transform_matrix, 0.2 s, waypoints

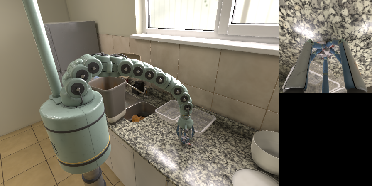R 539 -311 16, 6 -4 -100, 31 95 -2, 5, tips 0 -6 191, 12 -4 191, 6 8 191, -5 7 191, -12 -4 192. Camera -193 -750 790, 57 69 -45, 75 -66 -5
matrix: -0.950 0.308 0.059 0.539 0.306 0.951 -0.038 -0.311 -0.068 -0.018 -0.997 0.016; gripper: 0.005; thumb: 0.000 -0.006 0.191; index: 0.012 -0.004 0.191; middle: 0.006 0.008 0.191; ring: -0.005 0.007 0.191; little: -0.012 -0.004 0.192

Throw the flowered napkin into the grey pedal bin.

matrix: -0.950 0.308 0.060 0.539 0.306 0.951 -0.038 -0.311 -0.069 -0.018 -0.997 0.016; gripper: 0.000; thumb: 0.000 0.002 0.187; index: -0.002 0.000 0.187; middle: -0.002 -0.002 0.186; ring: 0.001 -0.002 0.186; little: 0.002 0.001 0.186
